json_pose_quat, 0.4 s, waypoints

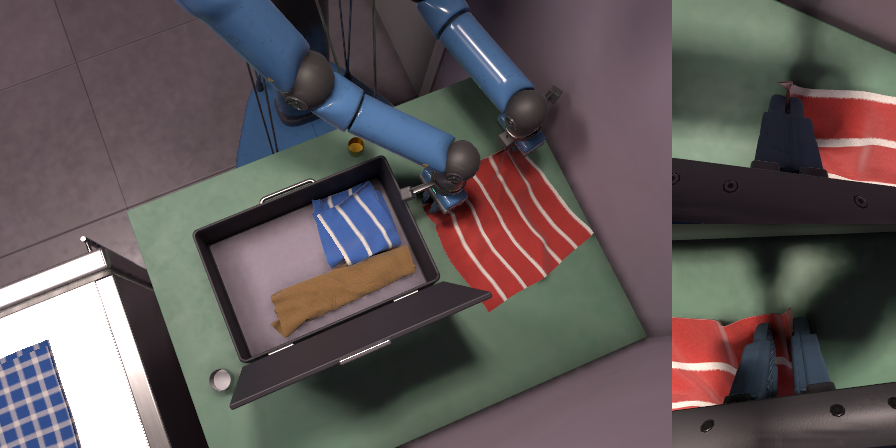R 425 118 14, 6 -11 -99, -98 -17 -4, 18. L 374 338 42, 0 21 -98, 98 19 4, 2. Base. Camera 674 -210 1339, -21 8 -97, 37 93 0
{"right": {"position": [0.425, 0.118, 0.014], "rotation": [0.024, 0.764, -0.642, 0.059], "gripper": 0.018}, "left": {"position": [0.374, 0.338, 0.042], "rotation": [0.068, -0.631, -0.768, -0.082], "gripper": 0.002}, "base": [0.000, 0.000, 0.000]}

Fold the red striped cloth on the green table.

{"right": {"position": [0.430, 0.118, 0.012], "rotation": [0.025, 0.765, -0.641, 0.059], "gripper": 0.007}, "left": {"position": [0.375, 0.337, 0.041], "rotation": [0.068, -0.632, -0.768, -0.081], "gripper": 0.000}}
